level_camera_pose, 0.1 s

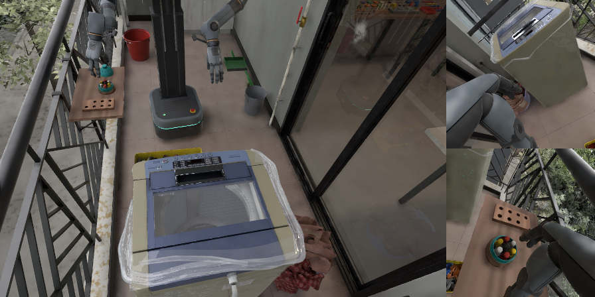R -563 847 1192, 3 99 12, -23 12 -97, 96, tips 16 -13 122, 29 106 124, 6 105 124, -13 40 66. L 11 824 1176, 0 100 0, -29 0 96, 96, tips 17 13 122, 29 -106 123, 6 -107 125, -18 -107 121. Base. Camera 1770, 7 77 63, 100 -9 0
R359712548503599512477512403096t500500500i500500500m500500500r500500500 L503706544500600500471500596096t500500500i500500500m500500500r500500500 B500500500

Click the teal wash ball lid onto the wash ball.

R359712549503599511477511403095t500505501i499494501m500492500r500500499
